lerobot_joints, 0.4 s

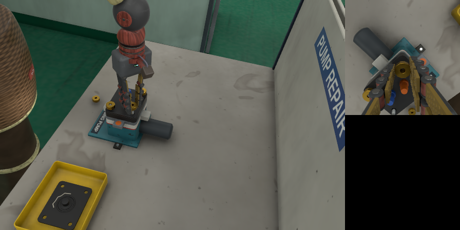R joints 25 22 36 88 0 34 -143, 543 -243 168, 0 0 -100, -89 -46 0, 25. Torso joints 365. Camera 525 -852 737, 16 69 -71, 99 -13 10
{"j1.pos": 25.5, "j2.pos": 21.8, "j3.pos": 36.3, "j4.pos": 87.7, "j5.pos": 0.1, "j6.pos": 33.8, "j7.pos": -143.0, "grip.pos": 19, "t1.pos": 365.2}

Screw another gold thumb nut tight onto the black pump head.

{"j1.pos": 25.3, "j2.pos": 21.7, "j3.pos": 36.3, "j4.pos": 87.8, "j5.pos": 0.1, "j6.pos": 33.8, "j7.pos": -142.8, "grip.pos": 11, "t1.pos": 365.2}
